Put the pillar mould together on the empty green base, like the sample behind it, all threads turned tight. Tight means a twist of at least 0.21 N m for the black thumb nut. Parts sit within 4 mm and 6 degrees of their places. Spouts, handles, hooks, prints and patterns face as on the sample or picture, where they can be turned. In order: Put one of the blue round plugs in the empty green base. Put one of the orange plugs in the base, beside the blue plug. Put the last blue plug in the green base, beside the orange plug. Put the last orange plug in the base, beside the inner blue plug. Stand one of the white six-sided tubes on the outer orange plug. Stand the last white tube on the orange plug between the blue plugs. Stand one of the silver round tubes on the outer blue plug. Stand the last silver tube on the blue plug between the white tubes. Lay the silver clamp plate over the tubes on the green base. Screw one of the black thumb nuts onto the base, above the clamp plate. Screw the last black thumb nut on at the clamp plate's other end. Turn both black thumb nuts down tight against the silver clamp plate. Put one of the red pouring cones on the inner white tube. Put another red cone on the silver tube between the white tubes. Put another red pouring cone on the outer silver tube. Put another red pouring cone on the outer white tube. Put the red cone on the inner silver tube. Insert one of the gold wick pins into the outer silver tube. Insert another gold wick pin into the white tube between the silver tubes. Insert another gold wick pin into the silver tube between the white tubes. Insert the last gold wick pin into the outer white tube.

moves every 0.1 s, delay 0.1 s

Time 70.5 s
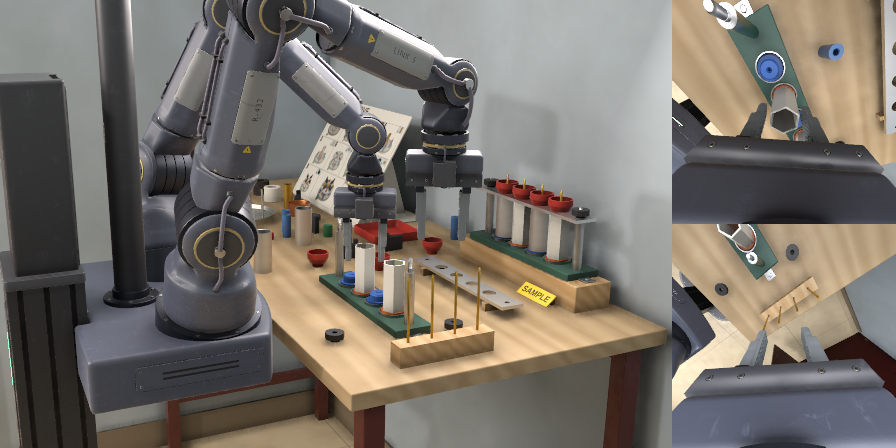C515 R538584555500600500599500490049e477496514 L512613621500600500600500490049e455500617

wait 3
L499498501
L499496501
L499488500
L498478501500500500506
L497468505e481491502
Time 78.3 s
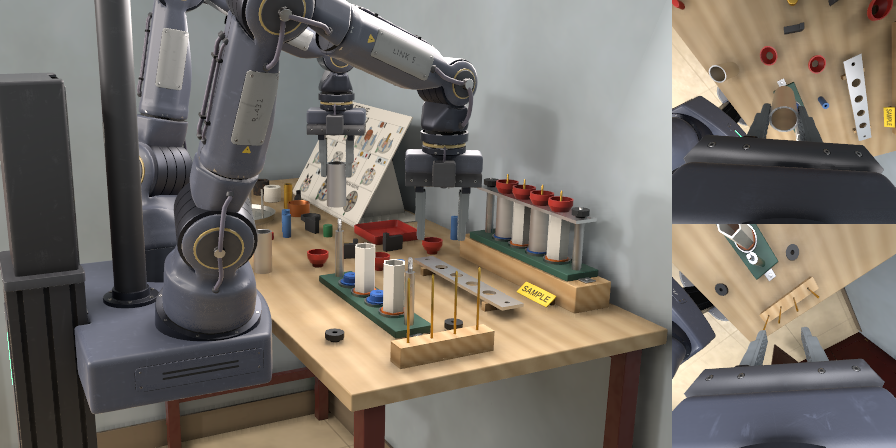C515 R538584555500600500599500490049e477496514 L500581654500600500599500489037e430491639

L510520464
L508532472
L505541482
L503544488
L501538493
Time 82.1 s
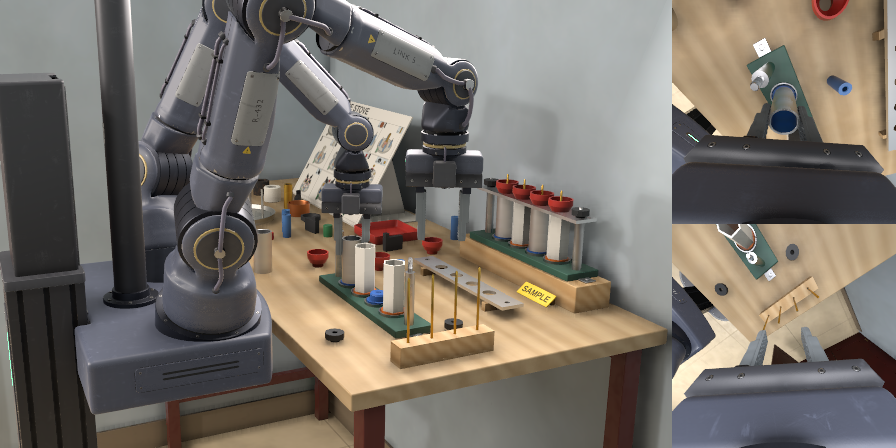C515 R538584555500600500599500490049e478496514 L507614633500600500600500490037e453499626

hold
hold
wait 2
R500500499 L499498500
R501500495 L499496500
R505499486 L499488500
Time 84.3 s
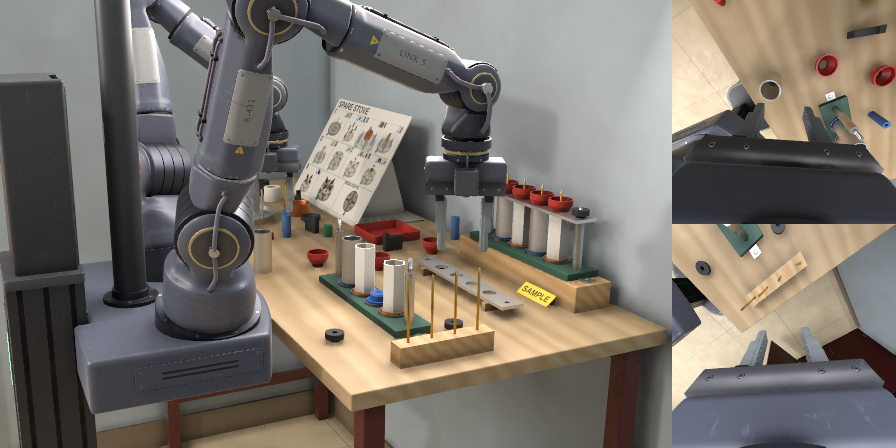C515 R544584541500600500599500490049e477496513 L466602662501600499599499490055e404495657

L492513505
L497507502
hold
hold
hold
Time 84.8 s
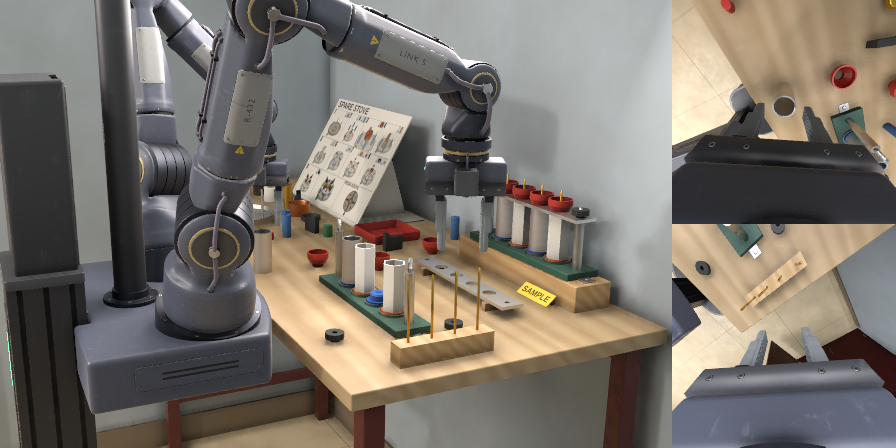C515 R544584541500600500599500490049e477496513 L462608665500600500600500490055e408494655

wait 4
R499499499
hold
R500500499
hold
hold
L498501500
L498504500e511496492
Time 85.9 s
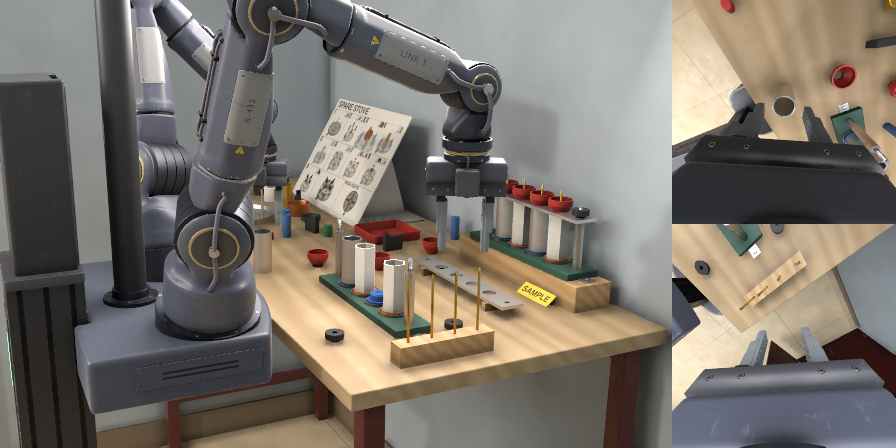C515 R544584541500600500599500490049e477496513 L462608665500600500600500490055e408494655

L499510499e524494485
L500516498e533494482
L500519499
L499518499500501500460
L499513499500501500460
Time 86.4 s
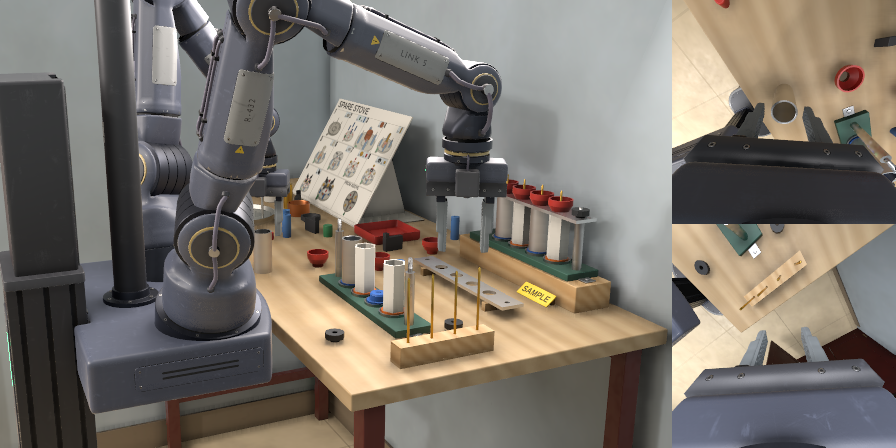C515 R544585541500600500599500490049e477496513 L462615664500600500599500490055e423491648

L499507499500500500460
L499502500500500500460
L499500500500500500462
hold
hold
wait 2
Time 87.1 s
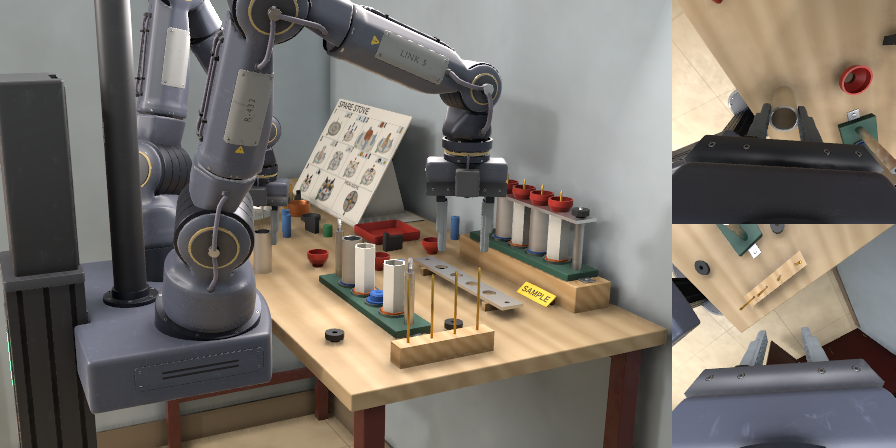C515 R544584541500600500599500490049e477496513 L462618664500600500599500489037e426492648

hold
L499498500
L499495500
L500486498
L502475496
L506463493
R498499500 L510456490
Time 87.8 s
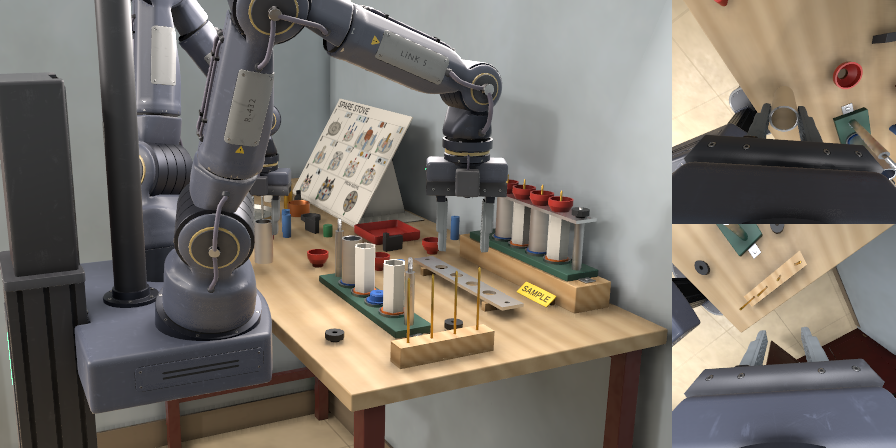C515 R544584541500600500599500490049e477496513 L463611663500600500599500489037e418491649

L514456485
L519460481
L525469473
L531480467
L536487463
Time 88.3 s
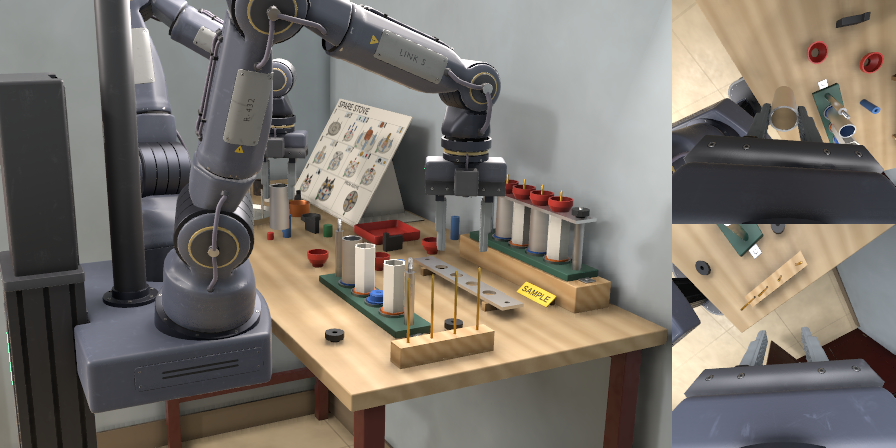C515 R544584541500600500599500490049e477496513 L475591651499600500599501489037e407493654

L539492461
L539494460
R499499500 L540495460
L540496460
L539498461
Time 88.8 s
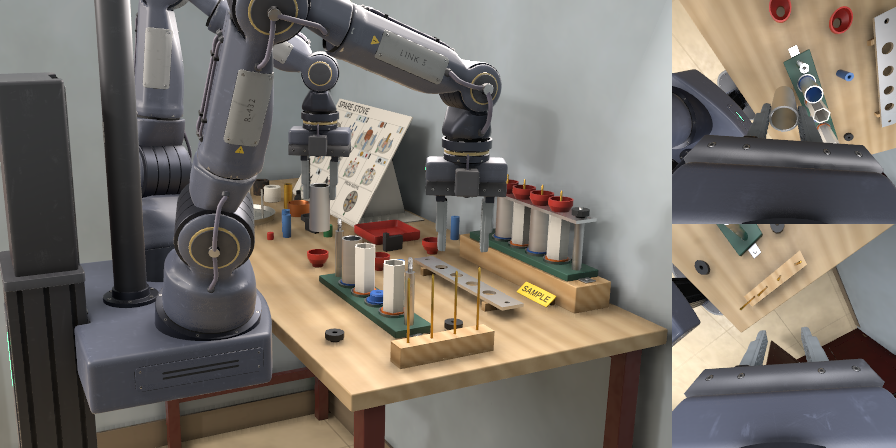C515 R544584541500600500599500490049e477496513 L493587632499600501599501489037e424490634

L539499461
L537502463
L532509467499499499500
L527517473
L520528481
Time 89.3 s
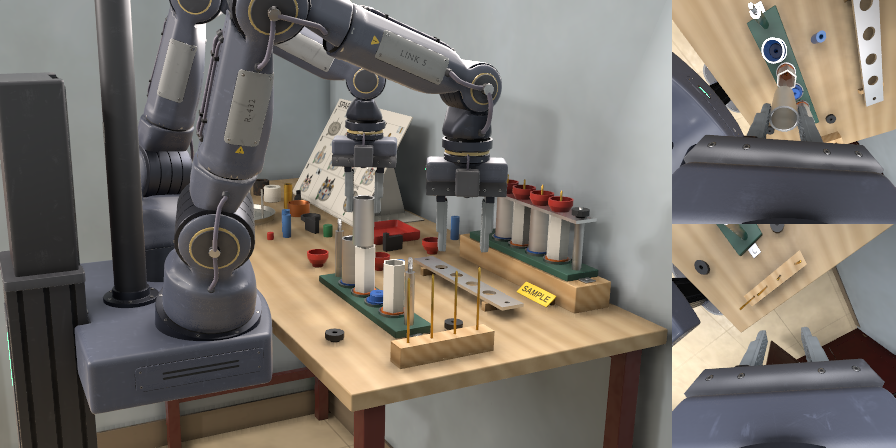C515 R544584540500600500599500490049e477496513 L514591611499600500600501490037e445496615

L511536489
L505536495
L502530498e515511490
L500518500
L499507500
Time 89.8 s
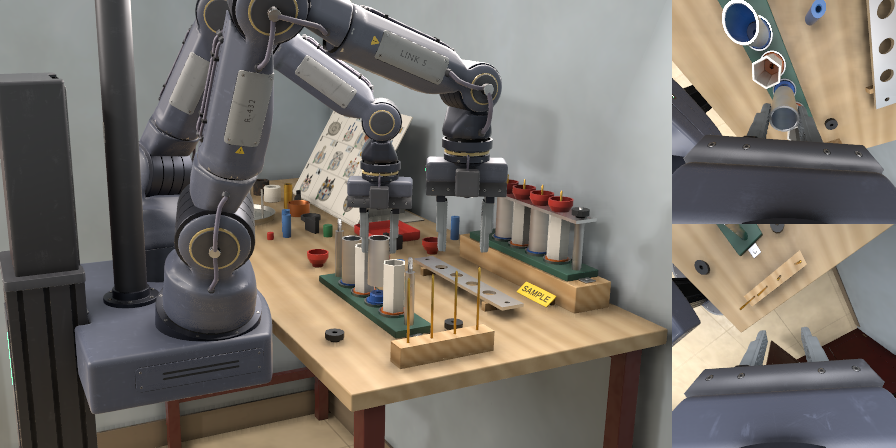C515 R544584541500600500599500490049e477496513 L518607608500600500600500490037e454501610

hold
L499500501
hold
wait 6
L498499501
hold
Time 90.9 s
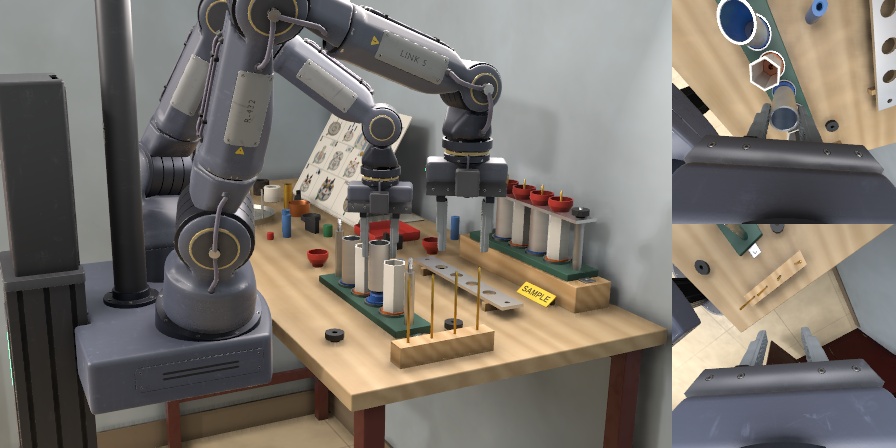C515 R544584541500600500599500490049e477496513 L518608608500600500600500490037e455502609

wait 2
L499500501
L499502501
L499505501
L499507500500501500500
L498510500
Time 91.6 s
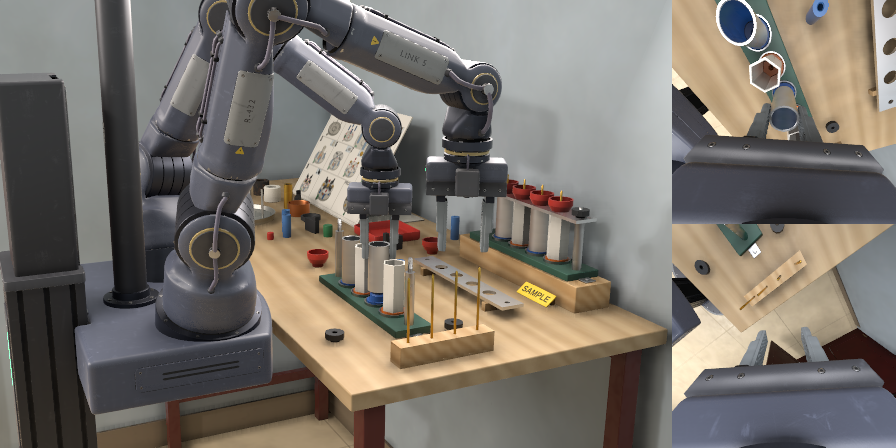C515 R544584541500600500599500490049e477496513 L518609608500600500600500490037e455503609

L498511501
L498513501
L498516501
L498515501
L498512501
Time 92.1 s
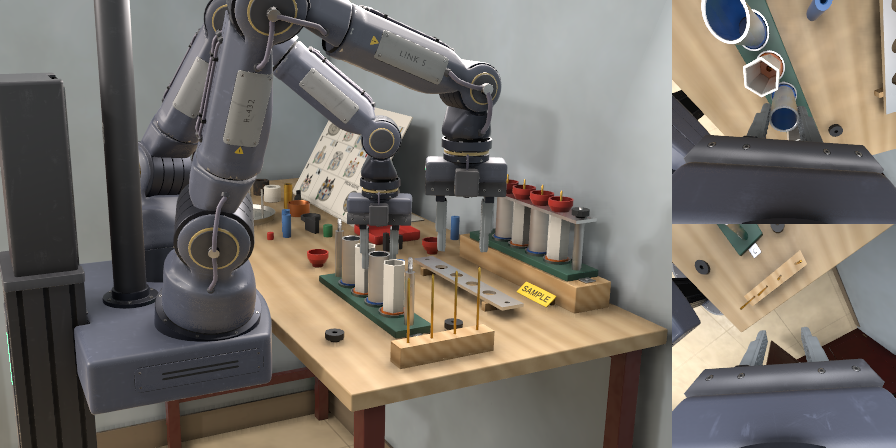C515 R544584540500600500599500490049e477496513 L518613608500600500599500489038e458504609

L498510501
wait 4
L498507501
L498505501
L498503501
L498501501500500500514
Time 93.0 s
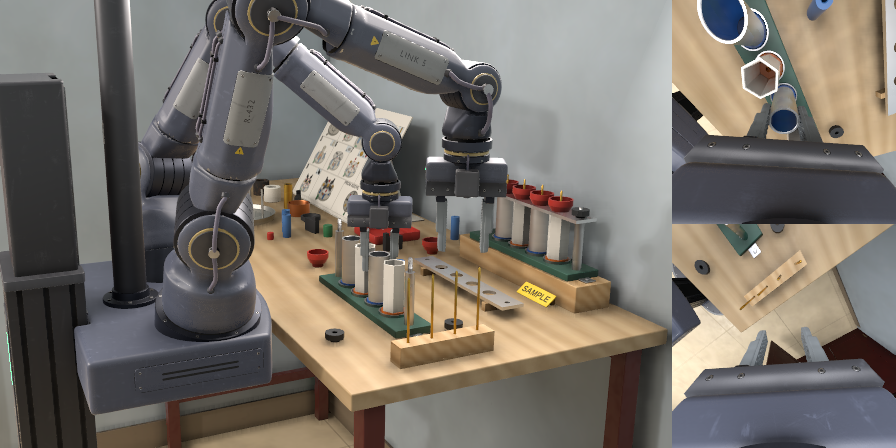C515 R544584540500600500599500490049e477496513 L518614608500600500599500489037e458505608

hold
hold
L498500501
hold
hold
hold
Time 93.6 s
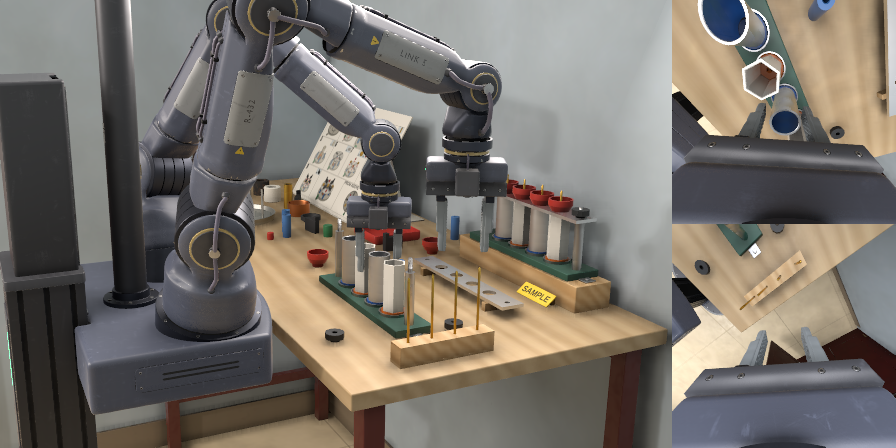C515 R544584541500600500599500490049e477496513 L518614608500600500599500489051e458505609

L499498500
L499495500
L499488501
L499480501500499500513
L501469501
L505461504500498500500
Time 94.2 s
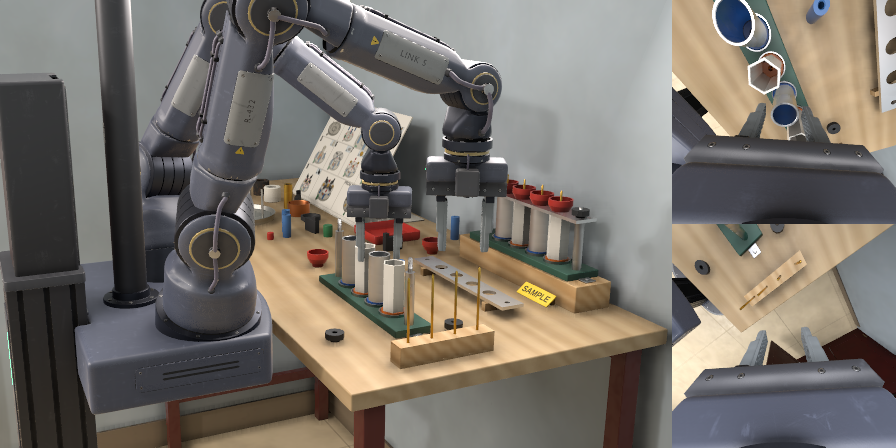C515 R544584541500600500599500490049e477496513 L518608608500600500599500490051e456503609

L513462509500495500500
L522470515500492500500
L534481522500488500500
L541493526500485500500
L546501529500483500500
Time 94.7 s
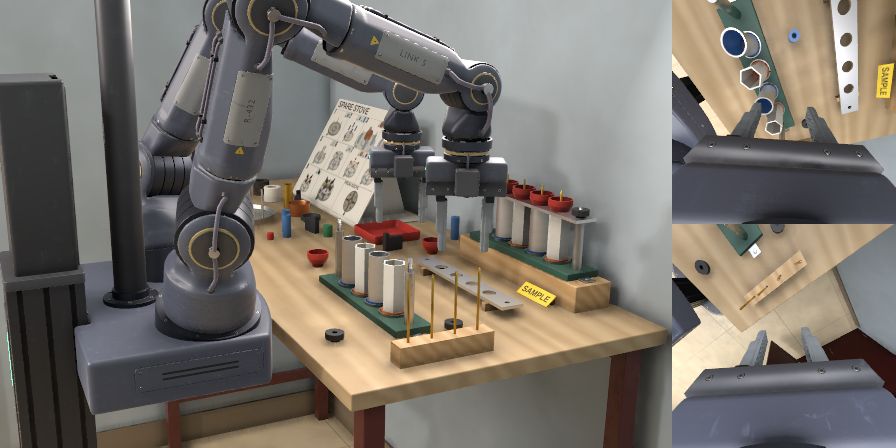C515 R544584541500600500599500490049e477496513 L530593615500600500600500504064e456502613

L548505530501483499500
L547509529500483499500
L542513526500485499500
L535521523500487499500
L526530517500490499500
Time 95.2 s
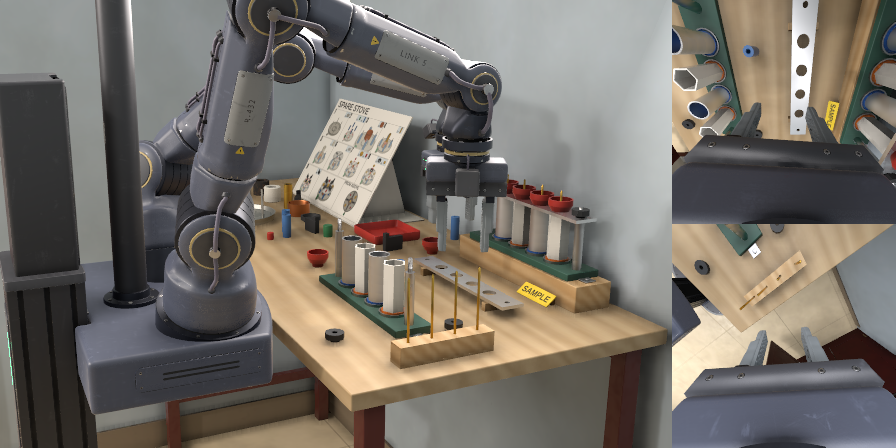C515 R544584541500600500599500490049e476496513 L556599631500600500594500535064e481522618

L516540510500494499500
L508545505
L502540502
L499531501
L499518500
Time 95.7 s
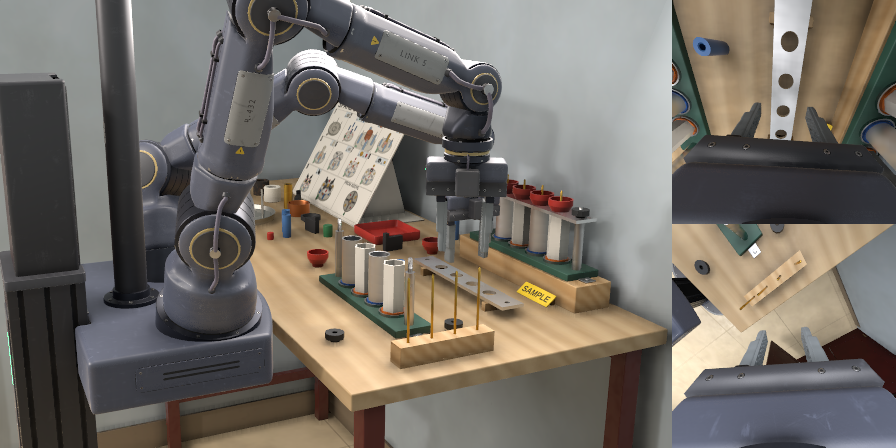C515 R544584541500600500599500490049e476496513 L561620634500600500591500540064e489533620

L499508500
L499502500500499500500
hold
L499499501500500500500
hold
hold
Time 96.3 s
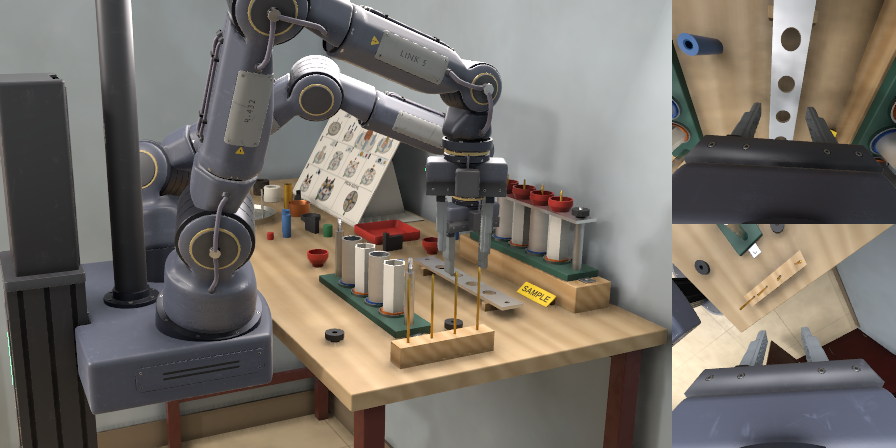C515 R544584541500600500599500490049e476496513 L561622634500600501591500541064e490534620

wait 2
L498501502
L498505503
L498514503
L498521503499500500460e505511499
L498518502499500500460
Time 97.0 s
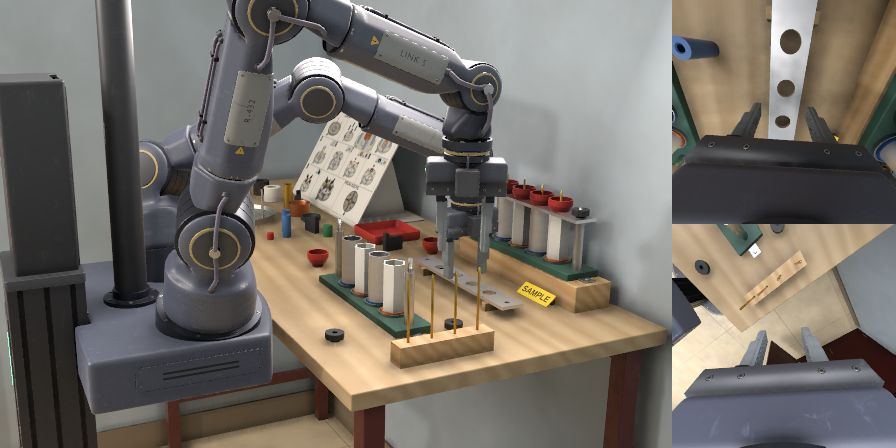C515 R544584541500600500599500490049e476496513 L561628635500600500591500541064e491537620

L499509501500500499460
L499503500
L498501500500500500460
L499500500500500500460
L499500500500500500490
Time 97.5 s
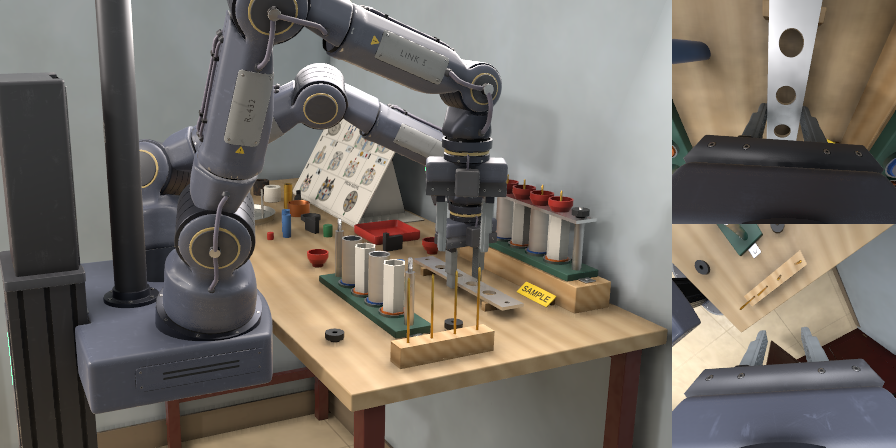C515 R544584541500600500599500490049e476496513 L561631635500600500591500541045e491538619

L499500500500500500490
L499500500500500500490
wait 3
L498498501
L498495501
L497487500
L496476498
L492463497
L487455496
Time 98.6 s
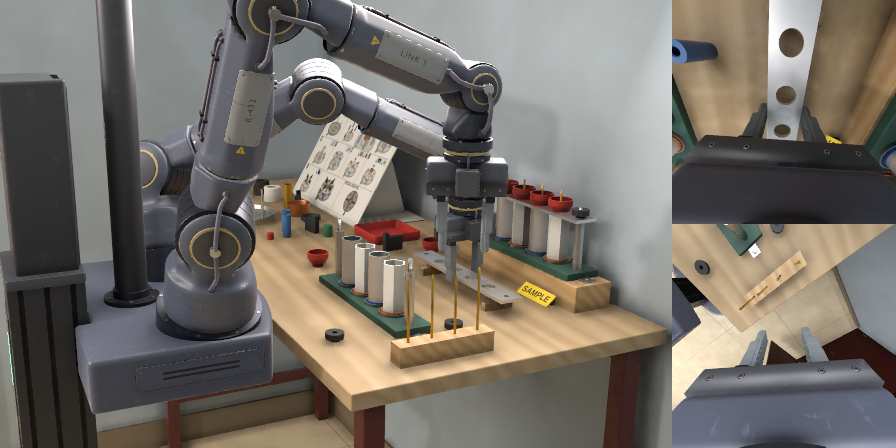C515 R544584541500600500599500490049e476496513 L560626634500600500591500541045e490535619

L479453492
L472458488
L463466484
L456475481
L451482479
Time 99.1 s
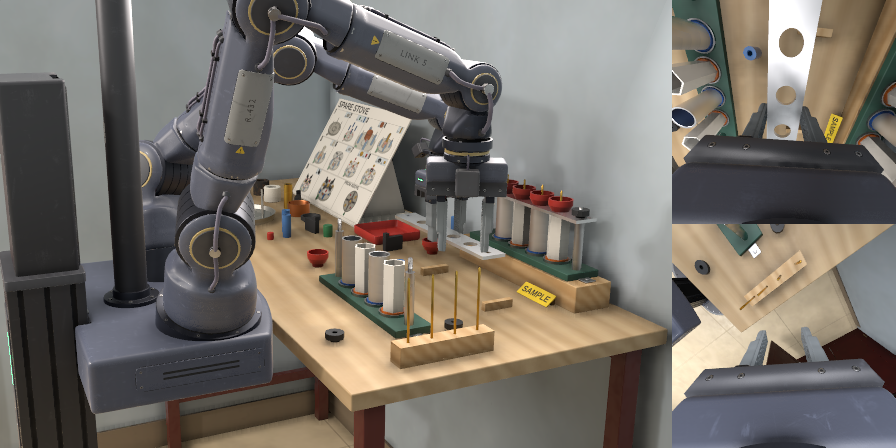C515 R544584540500600500599500490049e476496513 L546603628501600500591499541045e472513614

L449484478
L450488478
L454494480e464481490
L462499484e472488491
L472503489
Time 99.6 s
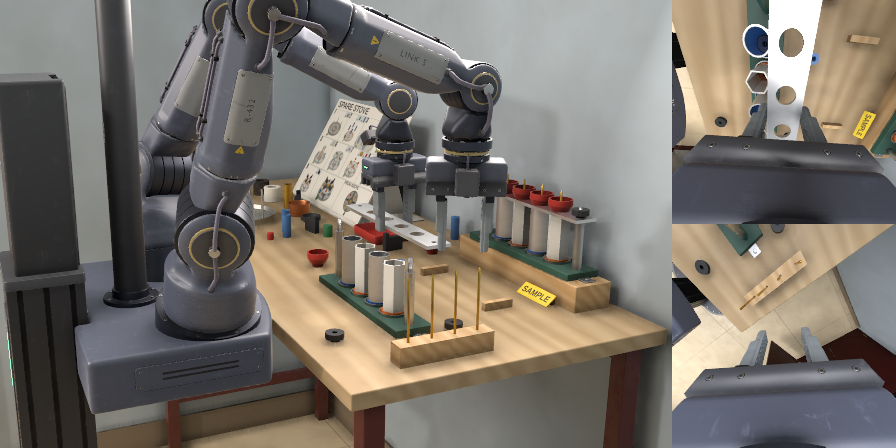C515 R544584541500600500599500490049e477496513 L523598618501600500591499541045e454502610

L484503494
L493501498
L497500499
hold
hold
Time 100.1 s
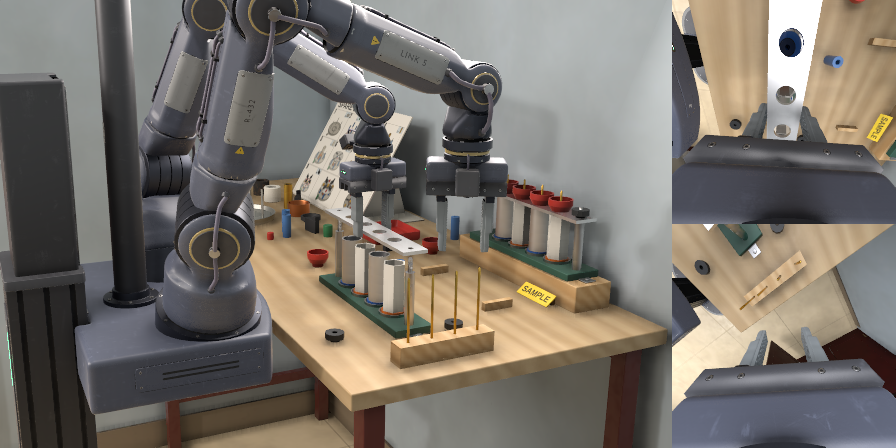C515 R544584541500600500599500490049e477496513 L515599614500600500591500541045e448499608

L499499501
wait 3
L499500500
L499503500
L499506501
L498508501500500501500
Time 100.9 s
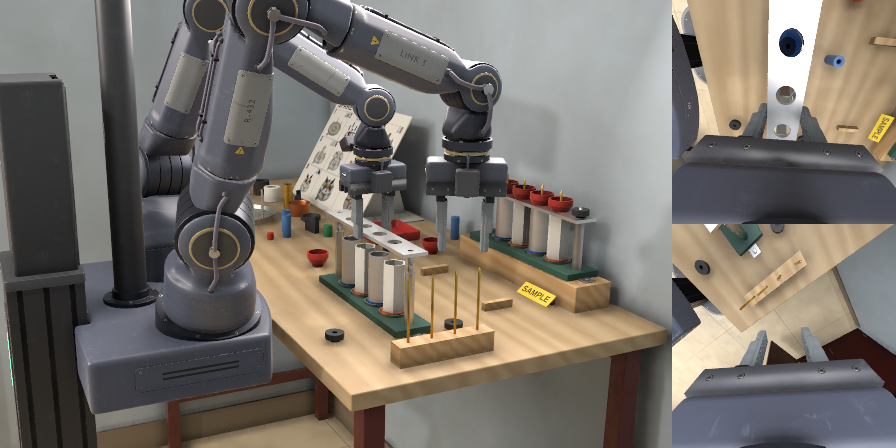C515 R544584540500600500599500490049e477496513 L515601615500600500591500541045e449500608

L498506501
L499504500
hold
hold
hold
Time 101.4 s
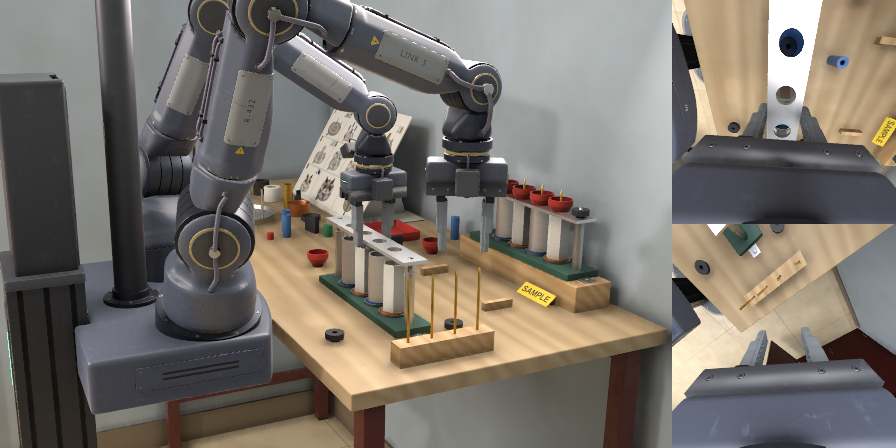C515 R544584541500600500599500490049e477496513 L515603614499600500591501541045e451501607

L499500501
L499503501
L498508500
L498511500
L499509500
L500505501
